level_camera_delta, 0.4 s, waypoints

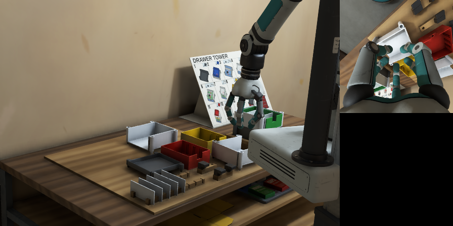R 262 494 1632, -3 100 4, -71 -5 70, 40, tips 0 -28 146, 26 -9 146, 16 23 146, -16 23 146, -27 -9 147. Base. Camera 1447, 1 28 96, 100 -5 0

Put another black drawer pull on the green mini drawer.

R459550394496500496499t500500500i501500501m500501500r500500500l500500500 B500500500
